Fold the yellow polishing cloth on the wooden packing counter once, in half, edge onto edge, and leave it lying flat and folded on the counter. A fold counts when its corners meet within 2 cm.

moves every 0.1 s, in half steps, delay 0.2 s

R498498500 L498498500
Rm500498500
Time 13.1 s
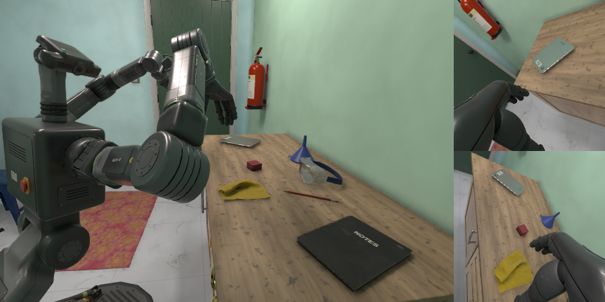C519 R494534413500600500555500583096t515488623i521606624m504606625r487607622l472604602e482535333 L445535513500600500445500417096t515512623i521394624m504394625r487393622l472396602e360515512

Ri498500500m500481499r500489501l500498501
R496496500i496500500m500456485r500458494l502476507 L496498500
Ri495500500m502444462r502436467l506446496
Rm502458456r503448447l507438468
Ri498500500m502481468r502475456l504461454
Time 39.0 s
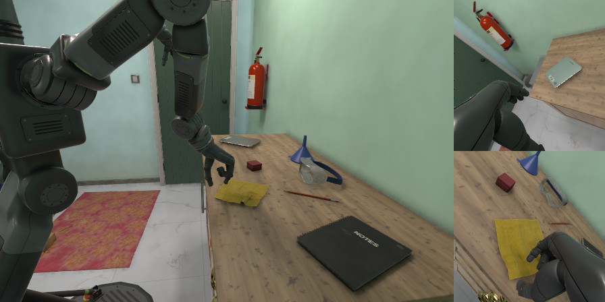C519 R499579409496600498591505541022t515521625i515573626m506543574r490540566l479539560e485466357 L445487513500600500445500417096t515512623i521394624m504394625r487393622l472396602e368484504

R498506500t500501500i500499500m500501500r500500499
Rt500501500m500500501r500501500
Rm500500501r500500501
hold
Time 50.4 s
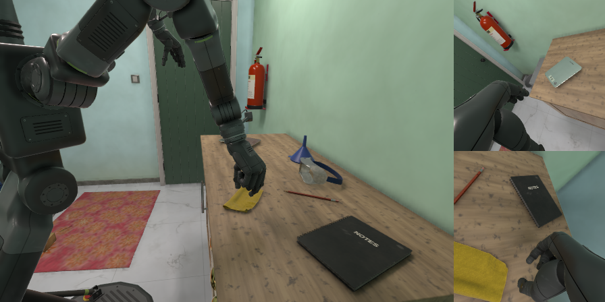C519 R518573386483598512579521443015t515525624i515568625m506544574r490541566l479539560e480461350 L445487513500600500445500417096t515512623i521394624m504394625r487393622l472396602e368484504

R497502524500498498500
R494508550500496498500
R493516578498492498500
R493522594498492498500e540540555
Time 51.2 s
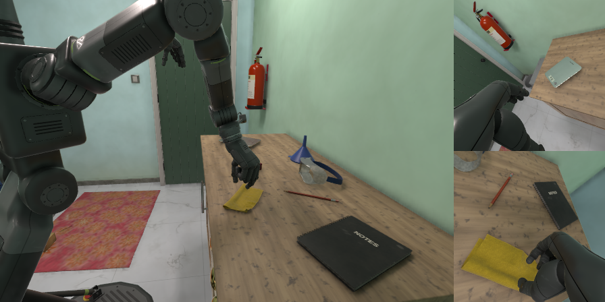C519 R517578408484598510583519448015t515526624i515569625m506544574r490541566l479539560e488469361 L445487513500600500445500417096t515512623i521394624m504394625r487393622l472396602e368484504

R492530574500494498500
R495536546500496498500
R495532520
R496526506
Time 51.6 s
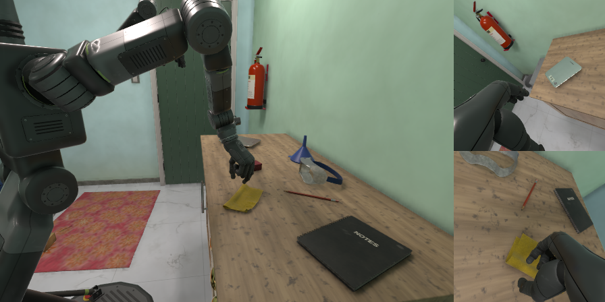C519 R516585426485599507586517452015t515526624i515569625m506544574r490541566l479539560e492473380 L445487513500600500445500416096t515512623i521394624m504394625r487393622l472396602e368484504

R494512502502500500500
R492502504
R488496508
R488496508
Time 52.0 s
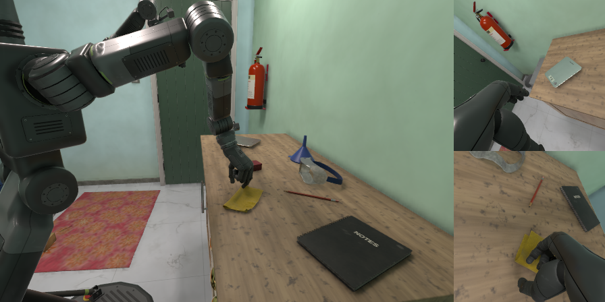C519 R516589427485598508586517453015t515526624i515569625m506544574r490541566l479539560e493477386 L445487513500600500445500417096t515512623i521394624m504394625r487393622l472396602e368484504

R488498508
R490498506
hold
hold
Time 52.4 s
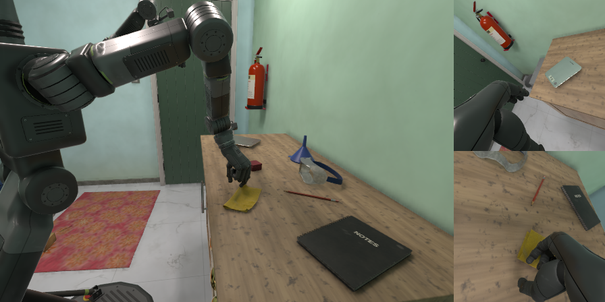C519 R514589429485598508587517453015t515526624i515569625m506544574r490541566l479539560e492477387 L445487513500600500445500417096t515512623i521394624m504394625r487393622l472396602e368484504

hold
R500486496
R504480494
R506492492
R504510492
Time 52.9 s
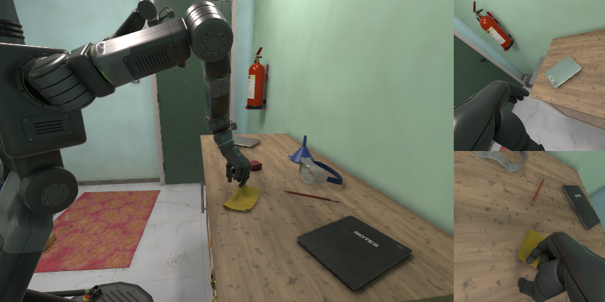C519 R513589429485598508587517453015t515526624i515569625m506544574r490541566l479539560e492477387 L445487513500600500445500417096t515512623i521394624m504394625r487393622l472396602e368484504

R498514500
R492506508
R490498512
R488496512
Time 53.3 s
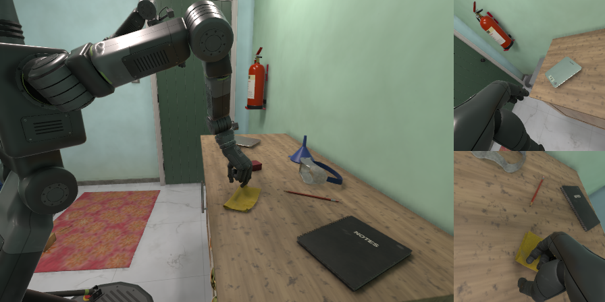C519 R515590428485598508586517453015t515526624i515569625m506544574r490541566l479539560e492477386 L445487513500600500445500417096t515512623i521394624m504394625r487393622l472396602e368484504

hold
R494494500
R496478492
R495462482e493474474
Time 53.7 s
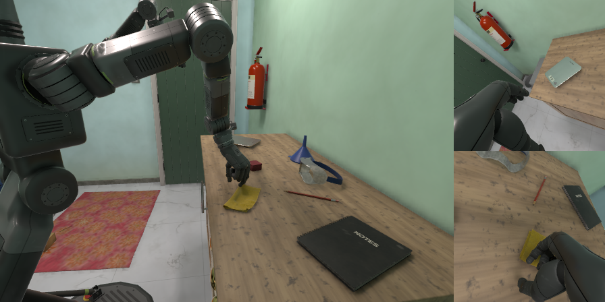C519 R513590430485598508587517453015t515526624i515569625m506544574r490541566l479539560e492477388 L445487513500600500445500417096t515512623i521394624m504394625r487393622l472396602e368484504

R488466454
R478480429
R476492427
R482496443
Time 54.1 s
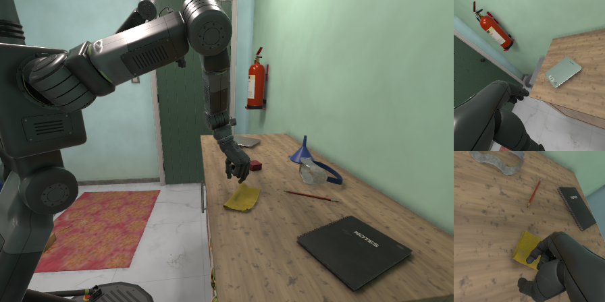C519 R512585426485598508587517453015t515526624i515569625m506544574r490541566l479539560e491473383 L445487513500600500445500417096t515512623i521394624m504394625r487393622l472396602e368484504

R489498468
hold
hold
hold
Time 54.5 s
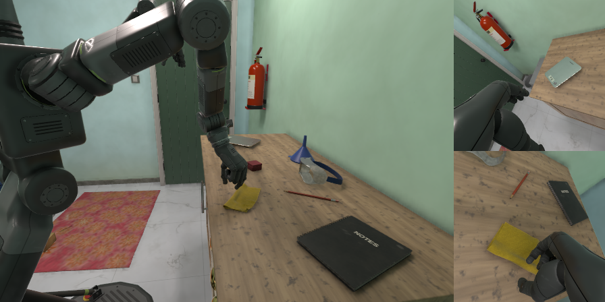C519 R509584414485598509587518453015t515526624i515569625m506544574r490541566l479539560e491472372 L445487513500600500445500417096t515512623i521394624m504394625r487393622l472396602e368484504

hold
R498510500
R500526504
R498534504
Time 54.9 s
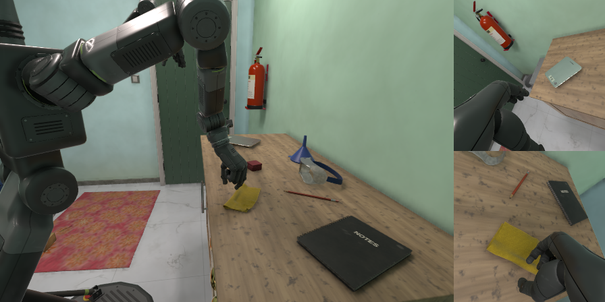C519 R509584415485598508587517453015t515526624i515569625m506544574r490541566l479539560e491472372 L445487513500600500445500416096t515512623i521394624m504394625r487393622l472396602e368485504

R496530504
R494518502
R496502500
R496480502
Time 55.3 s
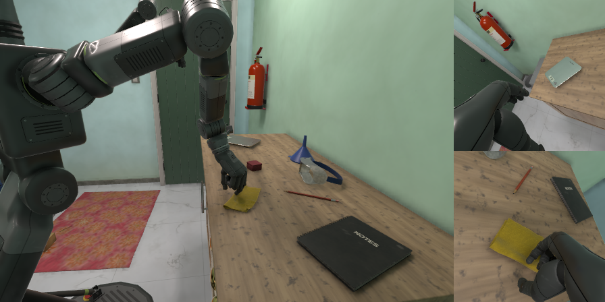C519 R509590415485598508587517453015t515526624i515569625m506544574r490541566l479539560e493476375 L445487513500600500445500417096t515512623i521394624m504394625r487393622l472396602e368484504

R500464506e492478492
R511464528e491478516
R522480551
R528496567
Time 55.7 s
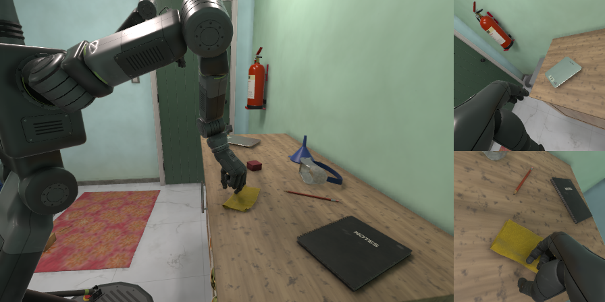C519 R509588416485598508587517453015t515526624i515568625m506544574r490541566l479539560e492475375 L445487513500600500445500417096t515512623i521394624m504394625r487393622l472396602e368484504

R526508563
R511522540
R499530518
R494522504
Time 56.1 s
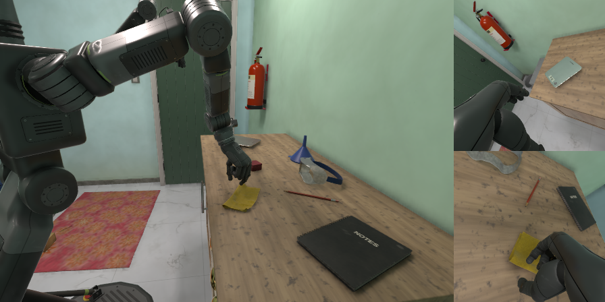C519 R514586428485598508587517453015t515526624i515569625m506544574r490541566l479539560e492475385 L445487513500600500445500416096t515512623i521394624m504394625r487393622l472396602e368484504

R494504498
R492478492
R491460484
R481462459
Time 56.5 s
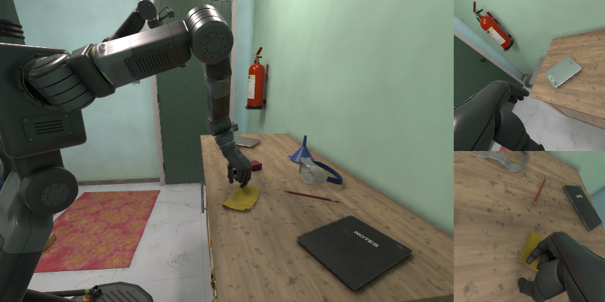C519 R514591430485599508587517453015t515526624i515568625m506544574r490541566l479539560e492478389 L445487513500600500445500417096t515512623i521394624m504394625r487393622l472396602e368484504

R468480431
R461494415e496486430
R461498413
R461500415
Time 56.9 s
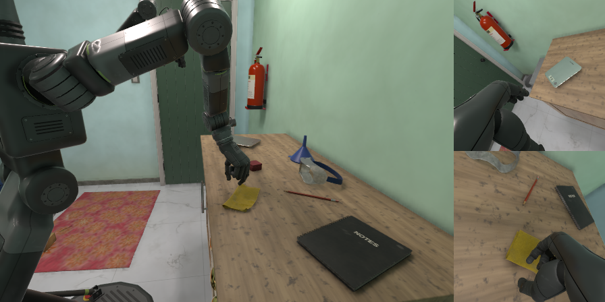C519 R512585425485598508587517453015t515526624i515569625m506544574r490541566l479539560e492473379 L445487513500600500445500417096t515512623i521394624m504394625r487393622l472396602e368484504

R462504423
R472522445
R485538471
R494530490
